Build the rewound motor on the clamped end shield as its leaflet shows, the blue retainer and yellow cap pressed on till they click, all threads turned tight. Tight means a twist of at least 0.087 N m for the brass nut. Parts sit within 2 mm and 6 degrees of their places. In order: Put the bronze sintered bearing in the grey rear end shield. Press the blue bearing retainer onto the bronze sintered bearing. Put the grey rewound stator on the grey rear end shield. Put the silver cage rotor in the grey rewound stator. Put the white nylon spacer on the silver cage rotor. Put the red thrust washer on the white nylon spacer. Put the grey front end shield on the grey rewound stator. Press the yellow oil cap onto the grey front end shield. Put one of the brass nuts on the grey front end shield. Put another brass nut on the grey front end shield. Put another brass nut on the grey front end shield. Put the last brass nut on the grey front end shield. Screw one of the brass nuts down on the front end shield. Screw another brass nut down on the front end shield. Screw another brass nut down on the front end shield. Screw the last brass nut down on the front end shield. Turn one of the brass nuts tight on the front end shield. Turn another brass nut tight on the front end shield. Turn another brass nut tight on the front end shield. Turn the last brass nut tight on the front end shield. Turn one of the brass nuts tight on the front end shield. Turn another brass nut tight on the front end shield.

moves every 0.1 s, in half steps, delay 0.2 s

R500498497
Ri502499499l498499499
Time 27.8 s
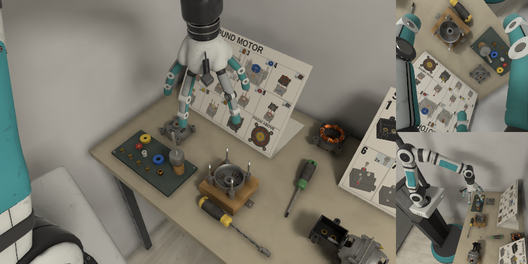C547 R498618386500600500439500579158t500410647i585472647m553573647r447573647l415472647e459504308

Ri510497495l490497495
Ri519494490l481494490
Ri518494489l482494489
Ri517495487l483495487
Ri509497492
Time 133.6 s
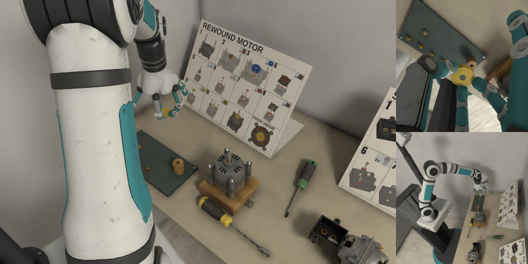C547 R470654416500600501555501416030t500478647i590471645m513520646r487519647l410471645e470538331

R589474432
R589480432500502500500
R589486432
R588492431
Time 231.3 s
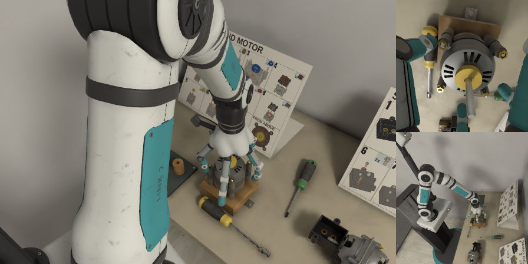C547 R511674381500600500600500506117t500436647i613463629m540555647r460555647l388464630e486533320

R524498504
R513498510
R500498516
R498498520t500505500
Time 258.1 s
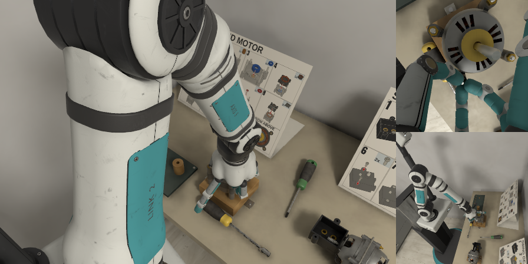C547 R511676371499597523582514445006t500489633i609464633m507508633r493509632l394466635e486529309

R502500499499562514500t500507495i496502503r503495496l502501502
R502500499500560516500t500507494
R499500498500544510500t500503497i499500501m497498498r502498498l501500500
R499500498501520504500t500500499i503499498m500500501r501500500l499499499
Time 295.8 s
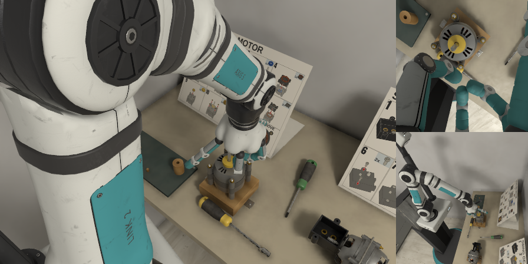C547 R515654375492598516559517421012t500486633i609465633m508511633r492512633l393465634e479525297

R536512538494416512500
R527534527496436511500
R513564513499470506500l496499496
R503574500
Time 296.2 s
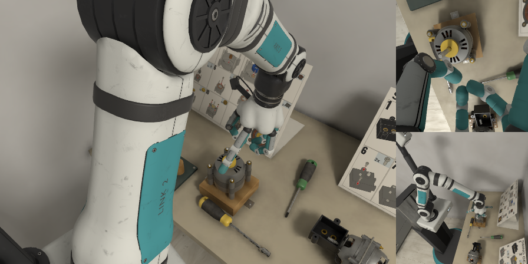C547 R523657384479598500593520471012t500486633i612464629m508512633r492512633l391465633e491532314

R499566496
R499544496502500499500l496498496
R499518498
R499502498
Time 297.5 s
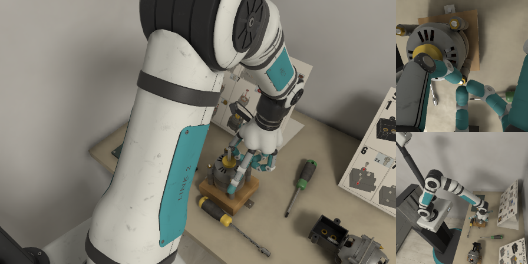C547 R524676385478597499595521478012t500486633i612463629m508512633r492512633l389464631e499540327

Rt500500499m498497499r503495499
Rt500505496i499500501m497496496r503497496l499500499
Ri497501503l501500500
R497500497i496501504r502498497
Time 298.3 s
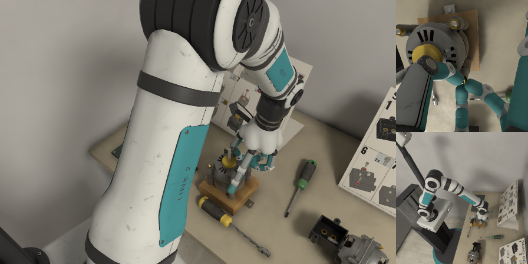C547 R524676385478597499595521478006t500490633i609464632m507509634r493509633l393465635e499540327

R499500498486562499500t500507495m495495494r504495495l498499498
R499500496486562499500
R499500496486562499500t500507495i499500501m493495494r505494494l498499498
R500500497489548499500t500503498m497497498r502497498l498500499
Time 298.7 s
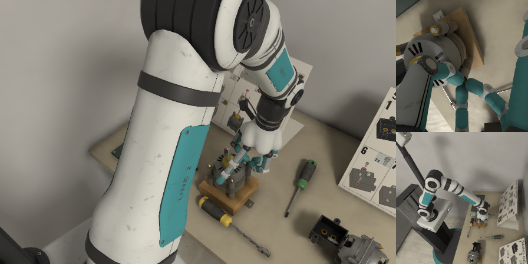C547 R524676385478597499580518443006t500490633i609465633m509509634r493509633l395466636e499541327

R500500497494522499500t500499500i501500500m500500501r500499500l499500499
R499500496498506501500m501500500r499500500
Rt500499500m501501500r499501500
Rt500498500m501502500r499502500l502501502
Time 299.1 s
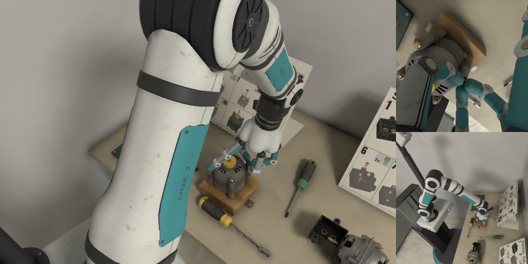C547 R524676385478598499557512418006t500490633i608465634m508508633r493509633l395466636e499541327

Rm501502500r499502500
Rt500497501m501502500r499502500
Rt500498500l497499498
R499498498506478501500i503499497m500501500l494498495
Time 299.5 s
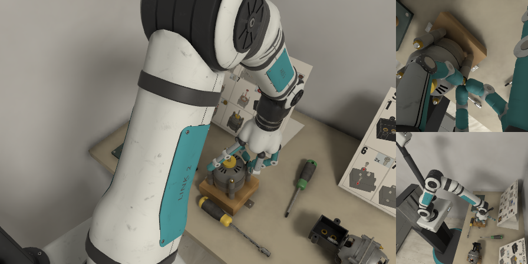C547 R524676385477597499556512418009t500488632i608465634m509509633r492511633l396466637e500541327

R499498498514440501500i504498496m499501500l493497493
R500498497521416501500l493497494
R500498497521408501500l496499497
R500498497516428500500t500503500i504499496m497497499r502497499l495499495
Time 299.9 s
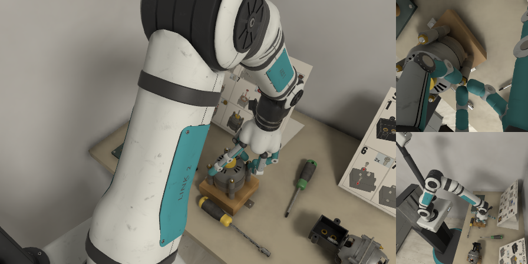C547 R523676385477597499572516433012t500486632i608465633m509511633r492512633l393465635e500541327

R502498499508468501500t500505500m496496499r503495499
Rt500505500m497496500
R500498497500500500500t500499500i503499497m500500499r503496500
Rt500501499m499498498r501500499
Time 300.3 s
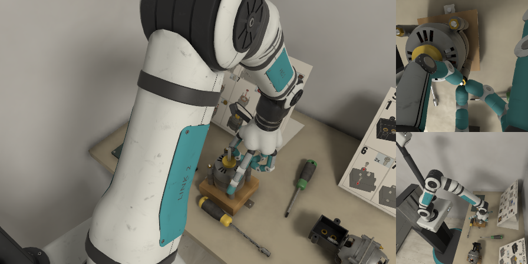C547 R524676385478597499595522478008t500489633i610464632m507510633r493510633l389464630e500541327

Rt500504497i502499498m497496497r503498497l501500502
Ri501500499r502498497l502500502
Rm497497498l503501503
Rt500505497i500500499m497497497r503497497l505501504
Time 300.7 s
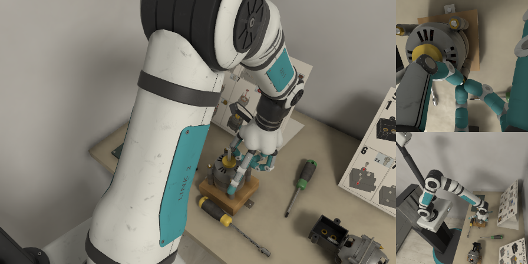C547 R524676385478597499595522478006t500489633i609464632m507508633r493508633l388464629e500541327

Rt500505496i500500499m497496496l505502504
Rt500506496m496496496r504496496l504501504
hold
Rt500507495i503499498m496495495l503501502
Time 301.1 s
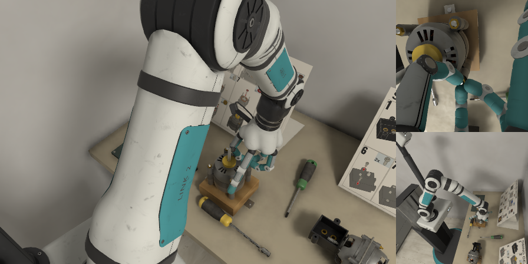C547 R524676385478597499595522478006t500489633i605466636m507508633r493508633l393465634e500541327

Rr505495495l501500500
Ri502499498m495494495l501500500
Rt500508494m495494494r505494494l502501501
Rt500509493i499500501l503501502
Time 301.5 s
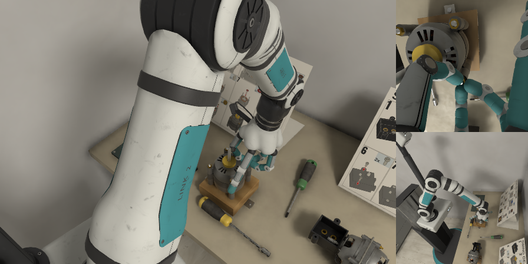C547 R524676385478597499595522478005t500489633i607465635m507508633r493508633l396466636e500541327

Ri497501502m494493493r506494494l503501502
hold
Rt500510492m494492492r506493493l502501502
Rt500511492i497501502m493492492
Rt500511491i496501503m493491491r507492492l502501502
hold
Rt500512490i496501502r507491491l502501501
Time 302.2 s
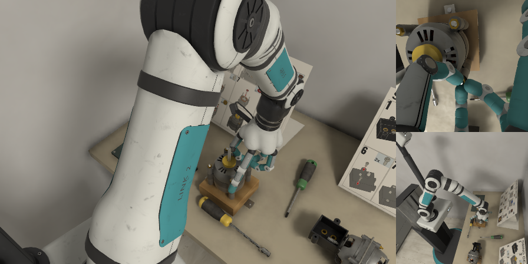C547 R524676385478597499595522478005t500489633i602467638m507508633r493508633l399467639e500541327

Ri498501501m492490490r508491491
Rt500513489i498501501r508490490l502500501
hold
Rt500514488i498501501m491489488l502500501
Ri498501501r509489489l502501501
hold
Rt500515487i498501501m490488487r509488488l502501501
hold
Rt500516486i498501502m490487486r510488487l502501501
hold
R499500498497514500500t500517485i497500501m489486485r510487486l502501501
R500500497492540499500
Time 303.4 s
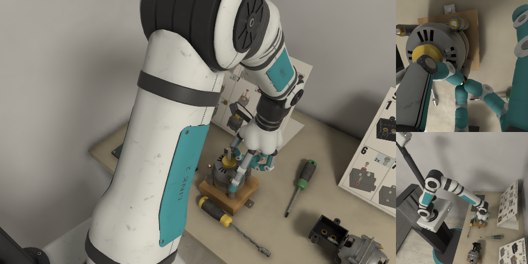C547 R524676385478597499595522478005t500489633i595470642m507508633r493508633l406469642e500541327

R500500497487556500500t500518484i498500501m489485484r510486485l502501501
R499500498486562499500
R499500498486562499500t500518483i498501501m487485483r510486485l503500502
R500500497486562499500
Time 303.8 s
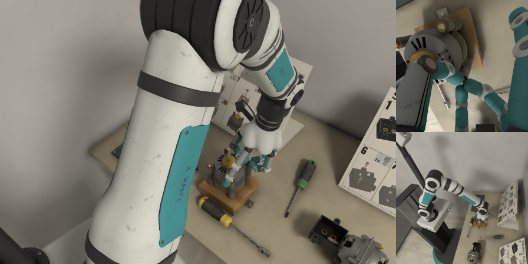C547 R524676385477597499586520453005t500489633i592470644m507508633r494508633l407470643e500541327

R500500497489548499500
R500500497494524499500
hold
hold
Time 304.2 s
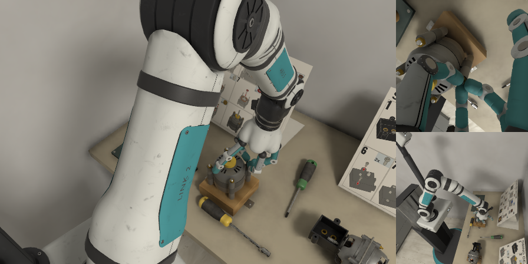C547 R524676385478597499559513420005t500490633i590471645m507508633r494508633l410470645e499541327

Rt500514488m490488488r508489489l501501500
Rt500505496m496496496r503496496l500501500
Rt500499500m500501500r500501500l499500500
Rl499499500
Rt500499500m501501500r499501500
Rt500498500m501501500r499502500
Rt500497500m502502500r498503500
Rt500497500m501502500r499502500
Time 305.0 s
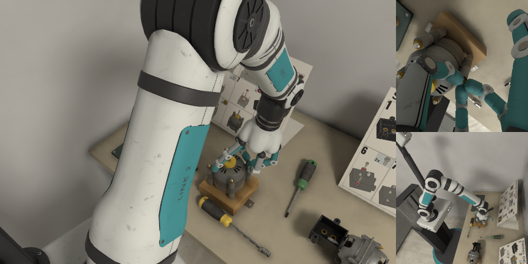C547 R524676385477597499556512418007t500488633i590471645m508509633r493509633l410470645e500541327

R499498498503494500500t500499500i510497494l490497494
R499498498510460500500i516495491l484495490
R500498497517424502500i514495491m499500500l484495489
R500498497520410502500i511496492m499500500l489497492
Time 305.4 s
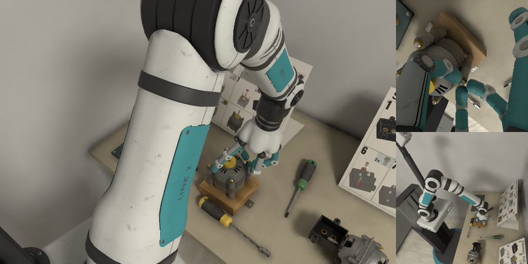C547 R524676385478597499561513422012t500486633i595469642m509511633r492511633l405469642e500541327

R500498497520414502500t500502500i510497492m498499500r501499500l491497492
R499498498513448500500t500505500m497496500r503496500
R500498497504484499500t500505500m497496500
Rt500505500m497495500r503496500
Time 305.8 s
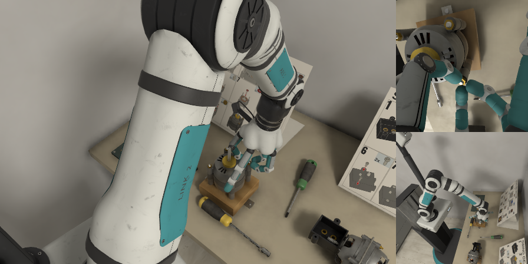C547 R524676385477597499594521475010t500487633i611464631m508511633r492510633l390464631e500541327

R499500496500500500500t500504497i499500501m497497497r503497497l500500501
Ri498501502m497497496l503501503
Ri497501502m497497495l504502504
Rt500504496i497501502r503497496l502501502
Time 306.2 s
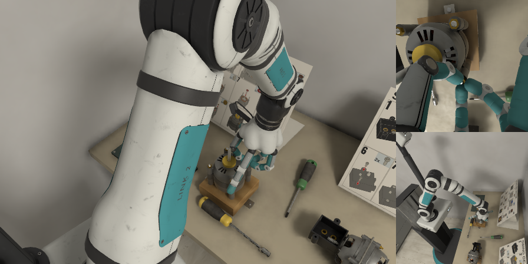C547 R524676385478598499595521478006t500489634i613463629m507509635r493509634l387463629e499540327

Ri497501503m497496496l500501500
Rt500505496i496501503r503496496
Ri495501504m496495496l501500500
Rt500506495i497501502r504496495
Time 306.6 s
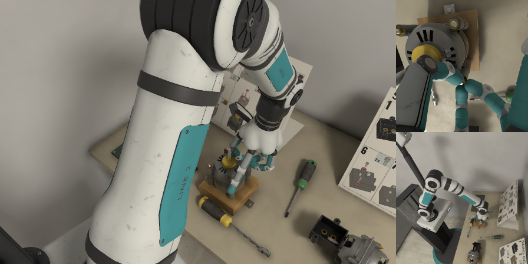C547 R524676385478598499595521478007t500489633i609465632m507509633r493509633l392465634e499541327

Rt500507495i498501502m496495495r504495495
hold
Rt500508494i497501502m495494495l497499497
R500498497t500508493i498501501m495494494r505494494
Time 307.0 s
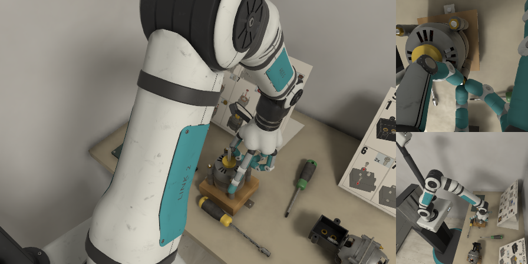C547 R524676385478598499595521478007t500489633i605466636m507509633r493509633l396466637e499541327

hold
Rt500509492i498500501m494493493r505493493l497499497
Rt500510492i497501502r506493493l497499498
Ri495501503m494492493r506492493l498499498
Rt500511491i495502503m493492492r506492492l499500499
Ri495502503m493491492
Rt500512490i496501503r507491491l499500499
hold
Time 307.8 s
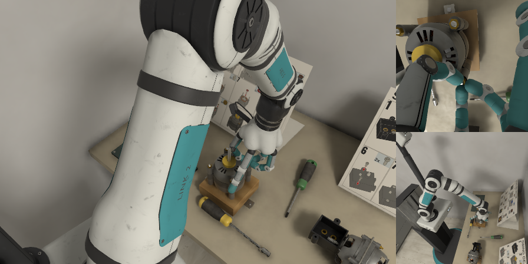C547 R524676385478598499595521478006t500489633i597468640m507509633r493509633l400467640e499541327

Rt500513489i497501502m492490491r507490491l498499498
hold
Rt500514488i498501501m492490490r508489490l497499498
Ri497501501r508489489l497499498
Rt500514486m491489489
Rt500514487i498501501m492490490
Ri499500501
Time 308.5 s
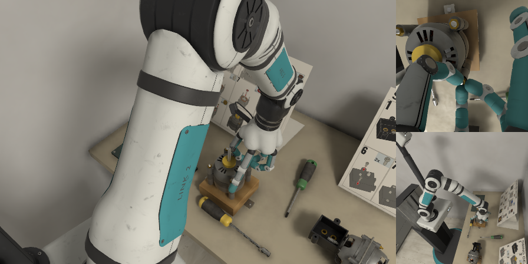C547 R524676385478598499595521478006t500489633i591471644m507509634r493509633l402468641e499541327

Rm491489489
Ri499500501m492489490
Rm492490490
R500498497500504500500
R500498497496526501500i501500499
R500498497490550500500
R500498497486560499500i500500499
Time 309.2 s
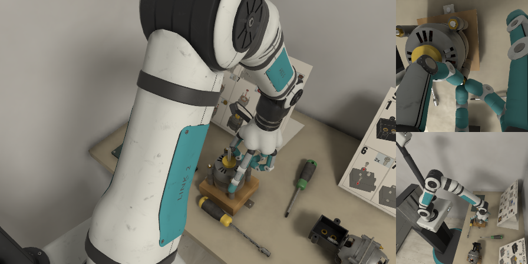C547 R524676385478598499594521474006t500489633i590471646m508509634r493509633l402468641e499541327

R500498497486562499500t500515486i499500500m490490489r508489488
R500498497486562499500t500516485m488489488r509487487
R500498497487558500500t500518482m486489486r510486484
R500498497493534501500m485488486r511485484
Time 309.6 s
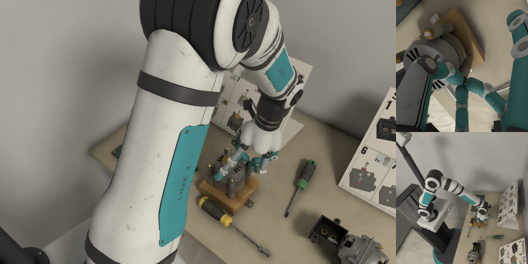C547 R524676385478598499572516433007t500489633i589471645m510508633r494509633l402468641e499540327

R500498497497510500500m485489486
hold
R500498497500500500500
Rt500515485i499501501m486492489r509487486l499500499
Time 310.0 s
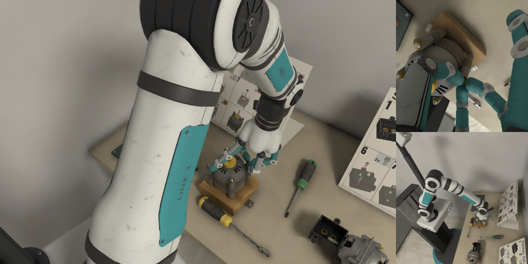C547 R524676385478598499556512418006t500490633i589471645m509508633r494509633l402468641e499541327

Rt500511490m492493493r506491491
Rt500504497i499500500m497498498r502497497l499500500
Rt500499500i500499499m501500500r500501500
Ri501499499
Rt500499500m501501500r499501500
